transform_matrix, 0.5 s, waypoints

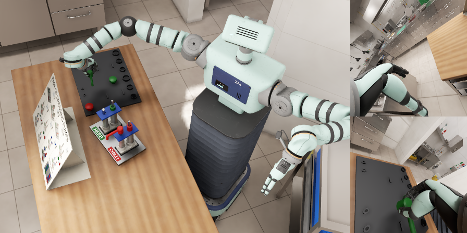R 340 -629 143, 1 0 -100, -100 -8 -1, 18, tips 13 22 104, 17 53 105, 3 53 105. L 417 375 366, 0 0 -100, -100 0 0, 81, tips 13 10 103, 18 -89 104, 3 -90 105. Base. Camera 1137 425 1544, -49 -33 -81, -62 78 6
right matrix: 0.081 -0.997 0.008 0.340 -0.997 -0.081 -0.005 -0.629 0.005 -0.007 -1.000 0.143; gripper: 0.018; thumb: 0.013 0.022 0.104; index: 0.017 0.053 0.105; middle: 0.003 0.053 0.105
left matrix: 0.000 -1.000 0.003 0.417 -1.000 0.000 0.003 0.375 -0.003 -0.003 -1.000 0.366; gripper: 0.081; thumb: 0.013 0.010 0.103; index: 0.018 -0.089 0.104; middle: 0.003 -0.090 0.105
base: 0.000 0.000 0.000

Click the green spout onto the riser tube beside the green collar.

right matrix: -0.542 -0.840 0.005 0.391 -0.840 0.542 0.015 -0.496 -0.015 0.004 -1.000 0.204; gripper: 0.004; thumb: 0.015 0.042 0.098; index: 0.017 0.040 0.100; middle: 0.004 0.045 0.102
left matrix: 0.000 -1.000 0.003 0.417 -1.000 0.000 0.002 0.374 -0.002 -0.003 -1.000 0.366
